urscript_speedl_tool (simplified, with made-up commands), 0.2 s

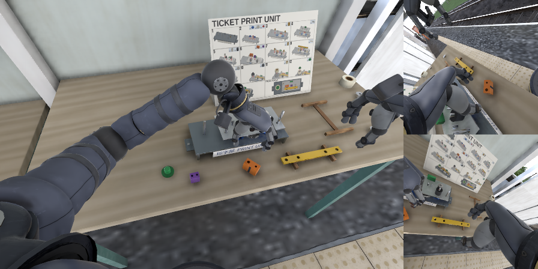R 343 325 282, 0 100 0, 14 0 99, 54, tips 15 12 124, 24 81 125, 6 81 125, -10 40 66, -21 39 59. L 141 439 328, 1 100 -1, -99 1 14, 63, tips 15 -8 125, 24 -86 125, 6 -85 125, -10 -40 66, -21 -39 59. Base. Head 18 50. Camera 1378, 1 77 63, 100 -1 0

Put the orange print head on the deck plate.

right: speedl(in_tool([0.000, 0.000, 0.000, 0.00, 0.00, 0.00]), a=5)
right: rq_move(112)
right: set_thumb([0.000, 0.000, 0.000])
right: set_index([0.000, 0.000, 0.000])
right: set_middle([0.000, 0.000, 0.000])
right: set_ring([0.000, 0.000, 0.000])
right: set_little([0.000, 0.000, 0.000])
left: speedl(in_tool([0.027, -0.007, 0.025, -0.05, -0.03, 0.71]), a=5)
left: rq_move(87)
left: set_thumb([0.000, 0.000, 0.000])
left: set_index([0.000, 0.000, 0.000])
left: set_middle([0.000, 0.000, 0.000])
left: set_ring([0.000, 0.000, 0.000])
left: set_little([0.000, 0.000, 0.000])
set_base([0.000, 0.000, 0.00])
set_head([0.00, 0.00])
